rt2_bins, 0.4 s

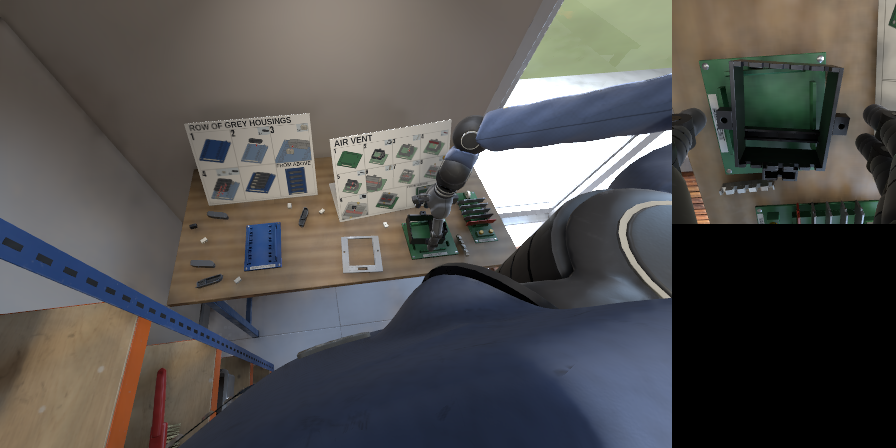R 417 -546 922, 1 0 -100, 88 -47 0, 146, tips 0 -85 176, 15 84 178, -15 83 178. Camera 115 -43 1720, 47 -24 -85, -47 -88 0

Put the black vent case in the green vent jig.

0 127 128 120 128 129 128 10 128 128 128 128 128 128 128 128 128
